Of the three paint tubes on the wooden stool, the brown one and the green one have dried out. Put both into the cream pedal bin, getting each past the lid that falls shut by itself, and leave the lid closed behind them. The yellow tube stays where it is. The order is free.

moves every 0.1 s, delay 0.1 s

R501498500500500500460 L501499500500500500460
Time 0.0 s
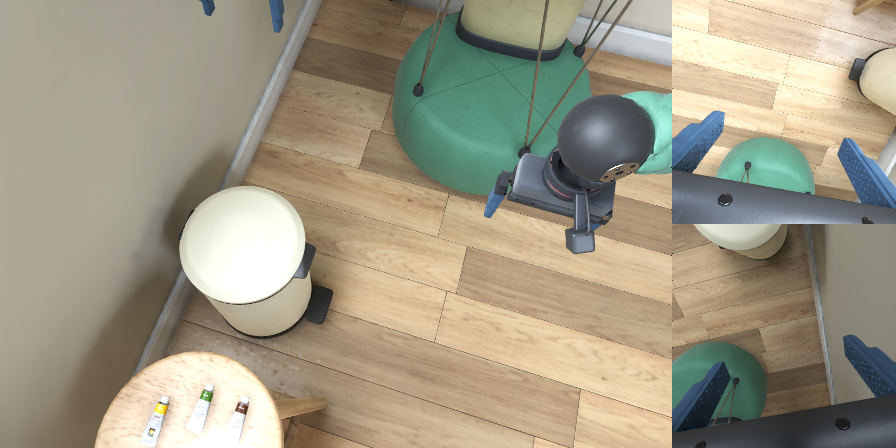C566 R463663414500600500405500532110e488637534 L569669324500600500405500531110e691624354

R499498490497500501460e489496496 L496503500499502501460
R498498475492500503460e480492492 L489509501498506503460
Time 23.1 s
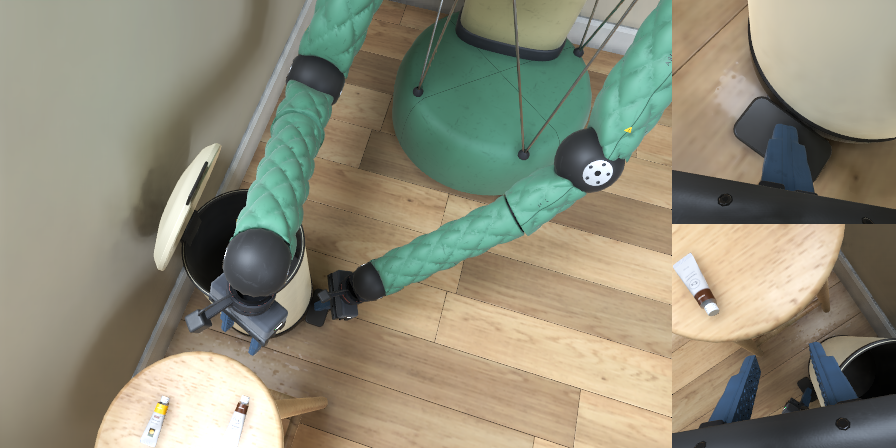C566 R462709288478594474419498559048e490705417 L488824334441581494490500599000e618707373

R504485460503482496500
R503486461503482497500
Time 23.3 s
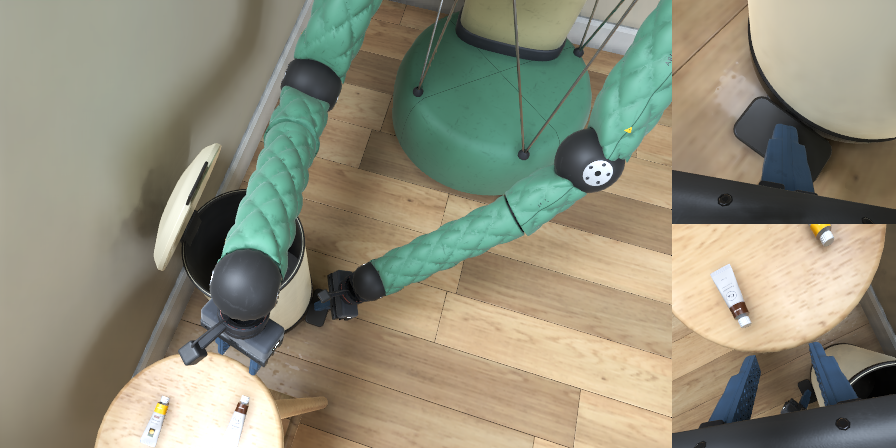C566 R462706279484595474412499548048e489699409 L488824334441581494490500599000e618707373

R503488465503484497500
R503491472502488498500
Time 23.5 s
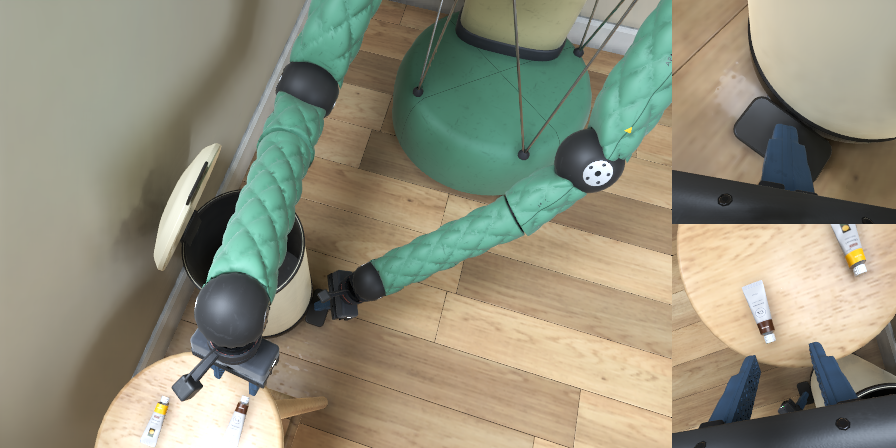C566 R463704272490596475407500537048e488693402 L488824334441581494490500599000e618707373

R503493484501493499500
R502496494
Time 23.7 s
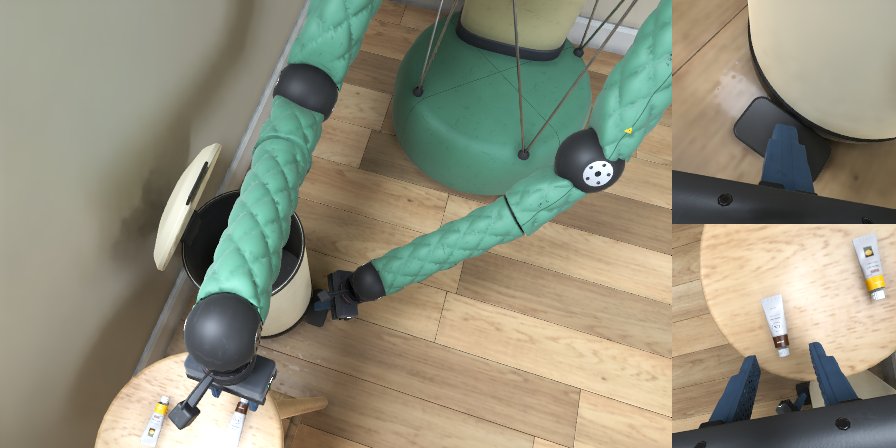C566 R463703267492597476405500531048e488689398 L488824334441581494490500599000e618707373

hold
hold
R500507499502500499500
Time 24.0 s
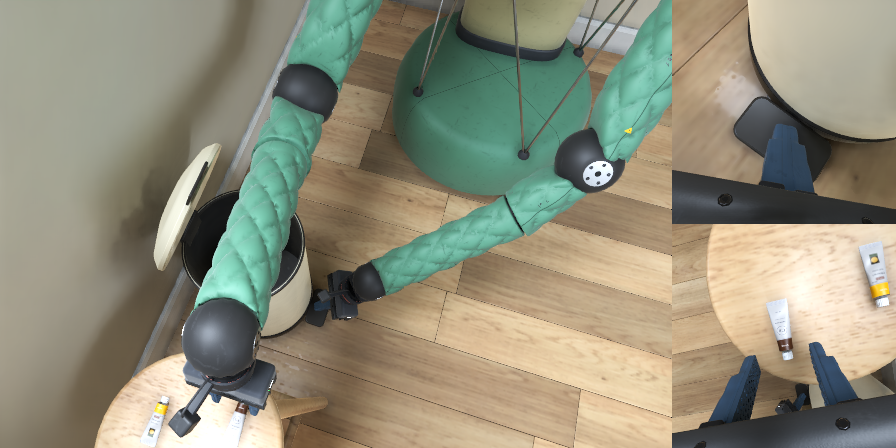C566 R463703267492597476405500531048e488689398 L488824334441581494490500599000e618707373

R499516498505500498500
R499522497507500498500
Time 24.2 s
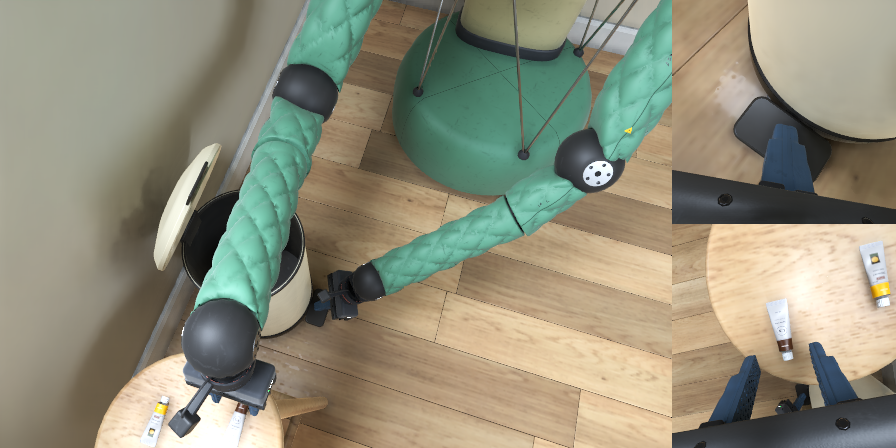C566 R463705267493597478405501531048e488689397 L488824334441581494490500599000e618707373

R500521496507500498500
R501518497505500499500
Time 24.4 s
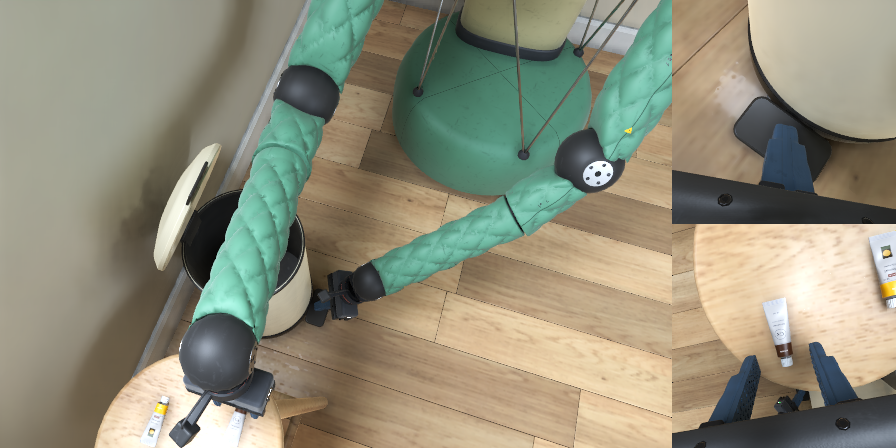C566 R463710266495598483405500531048e489687394 L488824334441581494490500599000e618707373

R501514498504500499500
R500508499
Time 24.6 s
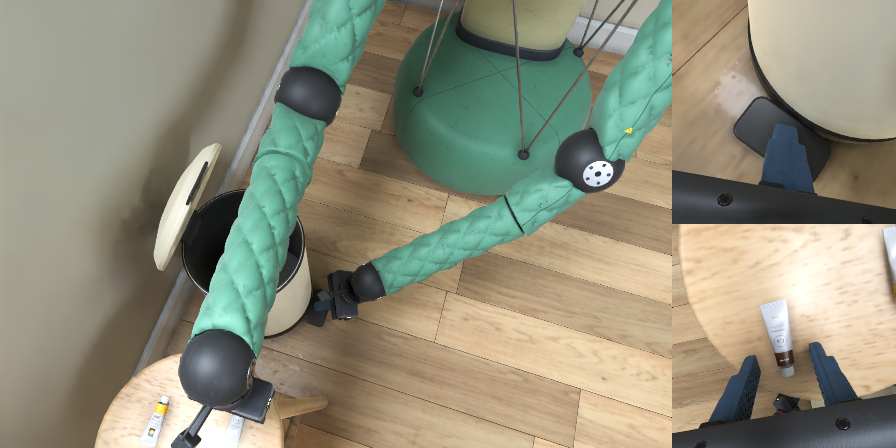C566 R463714265496599487405500531048e490686393 L488824334441581494490500599000e618707373

R500503499
hold
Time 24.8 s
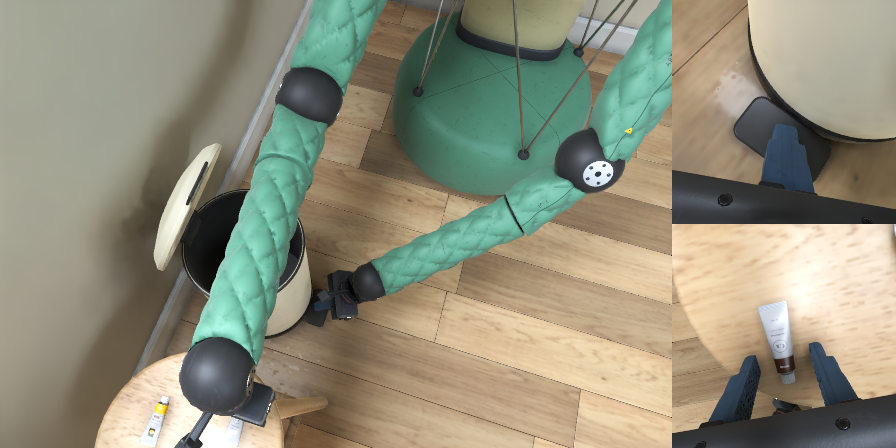C566 R462716265496599488405500531048e490686393 L488824334441581494490500599000e618707373

hold
R500498500500500500466
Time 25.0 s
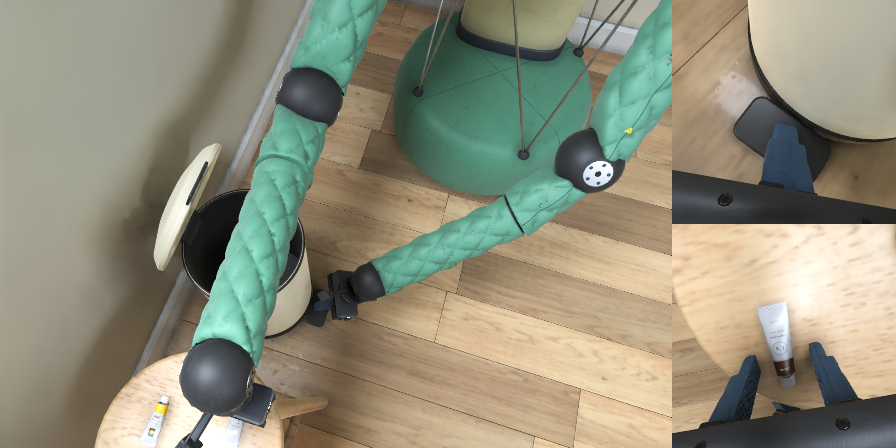C566 R462716265496599488405500531048e490686393 L488824334441581494490500599000e618707373

hold
hold
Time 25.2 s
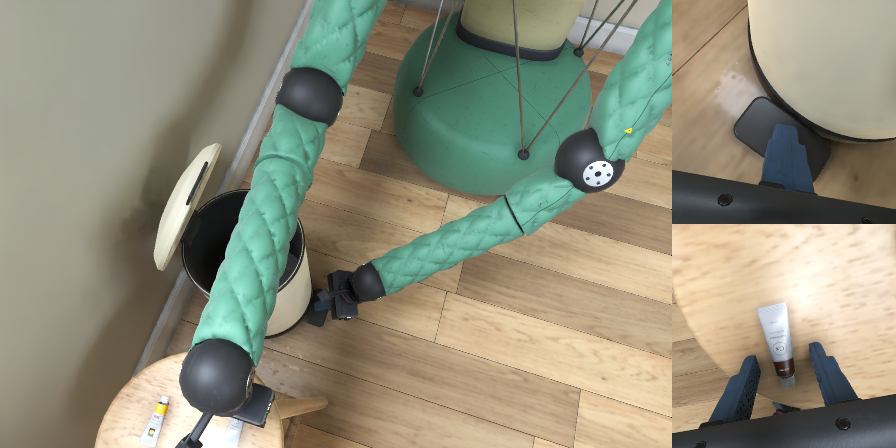C566 R462716265497599488405500531047e490685393 L488824334441581494490500599000e618707373

hold
hold
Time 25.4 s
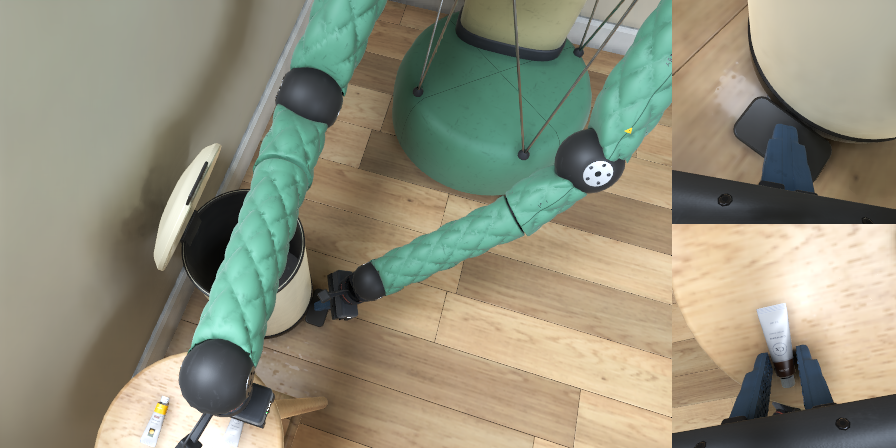C566 R462716265497599488405501531020e490685393 L488824334441581494490500599000e618707373

hold
R501496501
R501489501497500501492
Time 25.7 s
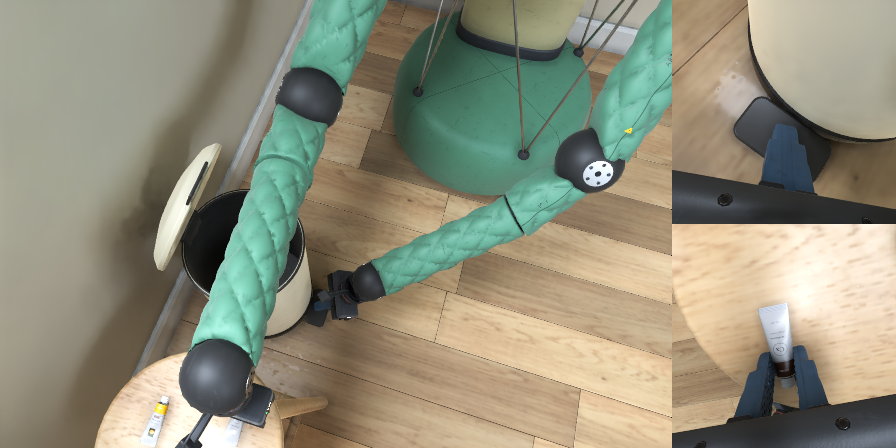C566 R462716265497599488405500531020e490685393 L488824334441581494490500599000e618707373

R501481501494500502500
R501474501491500503500
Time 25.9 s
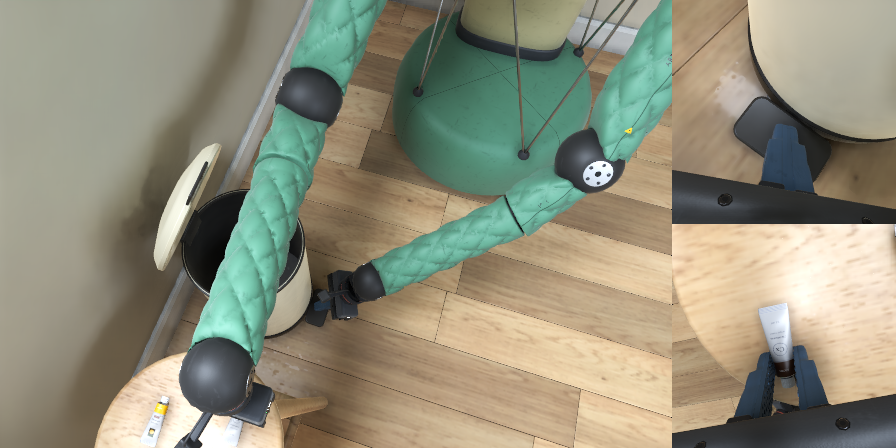C566 R462714265496599485405500531020e489687394 L488824334441581494490500599000e618707373

R501472501491500503500
R500481501494500502500
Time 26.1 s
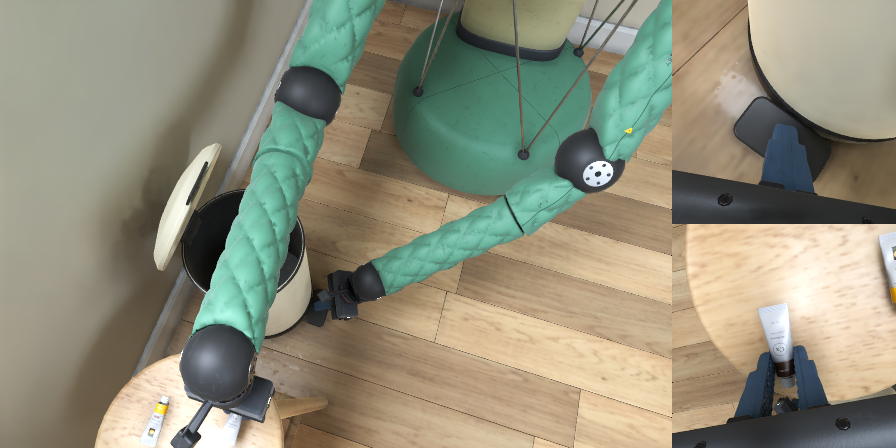C566 R463708265493597479405500531019e488689397 L488824334441581494490500599000e618707373

R500492500
hold
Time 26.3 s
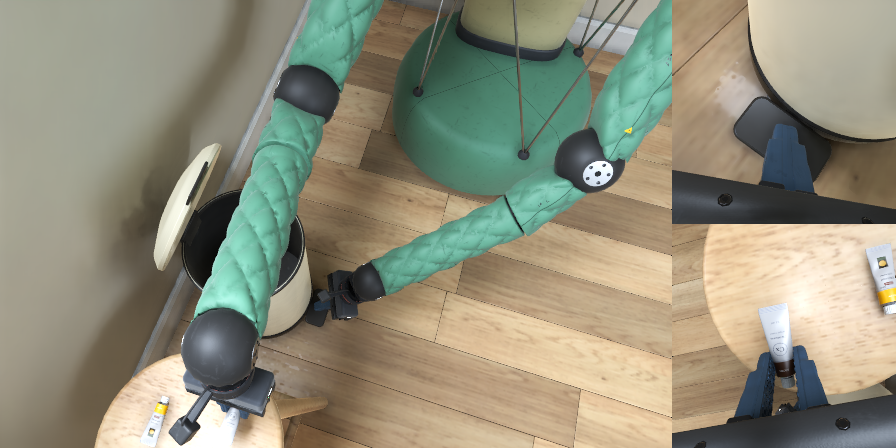C566 R463705265492597475405500531019e488689397 L488824334441581494490500599000e618707373

hold
hold
